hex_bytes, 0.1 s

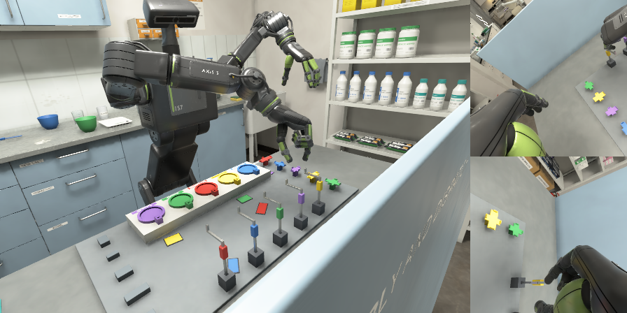R 145 267 609, 6 90 -42, 99 1 15, 15, tips 15 26 124, 15 68 125, 6 43 74, -10 40 66, -21 39 59. L 211 124 921, 0 100 0, -67 0 75, 96, tips 15 12 123, 21 -106 124, 4 -106 125, -13 -107 122, -28 -104 102. Base. Camera 423, -2 39 92, 100 6 0

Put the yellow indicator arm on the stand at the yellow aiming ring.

7BD84A81376C7E36C7D81800800800800800800800800800800800800800800800800800800800800800000800800800800800800800800800800800800800800800800800800
